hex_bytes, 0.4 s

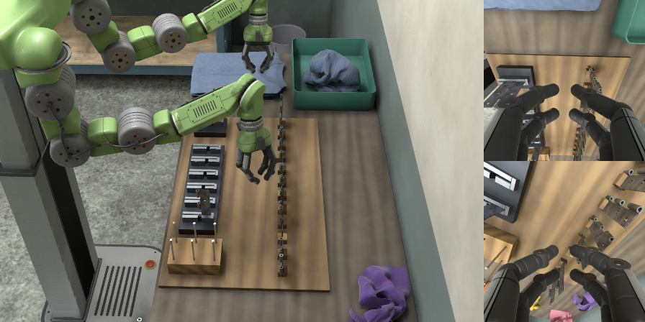R 27 1179 1224, 11 97 -22, 88 1 47, 14, tips 18 -15 147, 18 15 147, -18 15 147, -18 -14 146. L 34 1150 1708, -1 97 -25, 100 0 -4, 14, tips 18 15 146, 18 -15 146, -18 -14 146, -18 14 146. Base. Camera 1369, -1 68 74, 100 2 0

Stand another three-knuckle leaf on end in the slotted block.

75DABA86294F7D8CF7E33800800800800800800800800800800800800804802801800800800E2B800800800800800800800800800800800800800800800
